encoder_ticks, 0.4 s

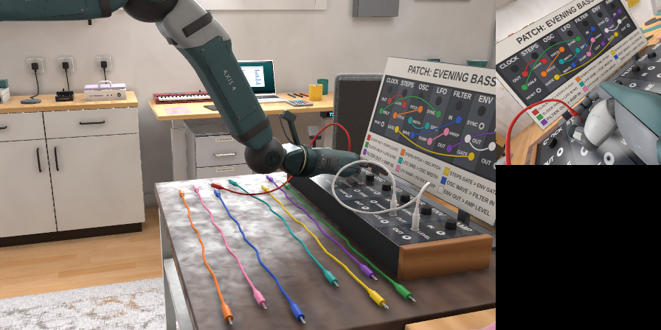R joints 15 76 75 -45 83, 814 -161 893, 88 39 -29, 39 -92 -7, 0, tips 18 36 106, 19 55 109, 7 46 62. Torso joints 705. Camera -11 -821 1188, 61 75 -28, 77 -63 -1
2215,2916,2898,1533,2991,0,18,36,106,19,55,109,7,46,62,705

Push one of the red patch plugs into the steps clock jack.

2219,2904,2915,1545,2918,0,20,55,94,23,37,95,7,46,62,705
